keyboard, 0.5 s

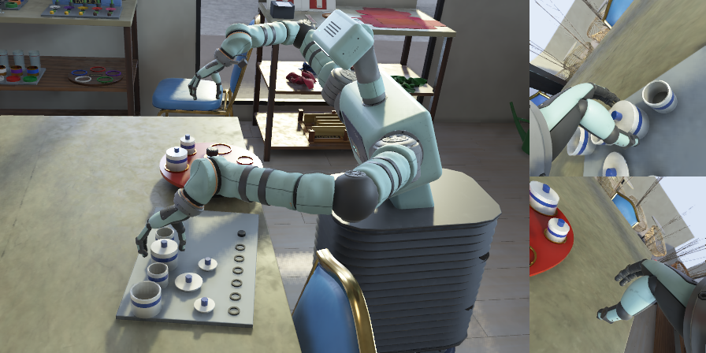R -140 614 1634, 0 100 0, -97 0 -24, 57, tips 13 4 105, 17 74 105, 3 74 105. L -168 711 964, 0 100 0, 97 0 23, 65, tips 12 -1 104, 18 -78 106, 4 -78 106. Base. Camera 765, 3 48 88, 100 -7 0

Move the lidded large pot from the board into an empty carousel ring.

L> f5 x7 thumb 0 -2 0 middle 0 1 0
